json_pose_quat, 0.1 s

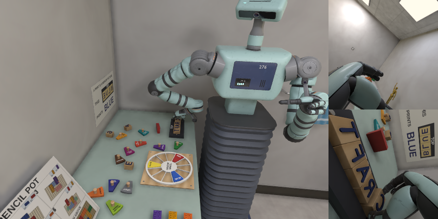R -214 -332 44, -50 -8 -86, 0 -100 9, 23, tips 13 15 104, 13 64 106, 5 38 52. L 455 8 480, 31 -95 4, -92 -31 -24, 81, tips 13 10 103, 18 -89 104, 3 -89 105. Base. Camera 1023 -324 710, -90 -8 -43, -10 99 3
{"right": {"position": [-0.214, -0.332, 0.044], "rotation": [0.045, 0.964, -0.013, -0.261], "gripper": 0.023, "thumb": [0.013, 0.015, 0.104], "index": [0.013, 0.064, 0.106], "middle": [0.005, 0.038, 0.052]}, "left": {"position": [0.455, 0.008, 0.480], "rotation": [0.347, 0.508, -0.473, 0.631], "gripper": 0.081, "thumb": [0.013, 0.010, 0.103], "index": [0.018, -0.089, 0.104], "middle": [0.003, -0.089, 0.105]}, "base": [0.000, 0.000, 0.000]}

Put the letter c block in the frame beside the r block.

{"right": {"position": [-0.213, -0.333, 0.039], "rotation": [0.015, 0.966, -0.005, -0.259], "gripper": 0.008, "thumb": [0.015, 0.032, 0.100], "index": [0.015, 0.047, 0.102]}, "left": {"rotation": [0.348, 0.509, -0.472, 0.630]}}
